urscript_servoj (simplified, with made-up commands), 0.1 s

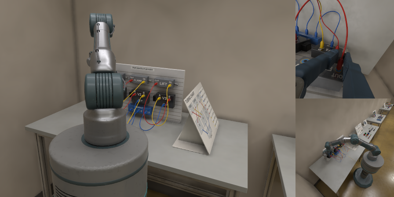R joints -39 53 58 -4 63 37, 616 451 248, 12 1 -99, -7 100 0, 18. Torso joints 254. Base. Camera -542 -455 593, 85 43 -31, 46 -89 3
servoj([-0.6802, 0.9188, 1.0178, -0.0778, 1.1065, 0.6405])
rq_move(205)
set_torso([0.254])
set_base([0.000, 0.000, 0.0000])

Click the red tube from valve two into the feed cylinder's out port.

servoj([-0.6801, 0.9200, 1.0156, -0.0776, 1.1084, 0.6401])
rq_move(255)
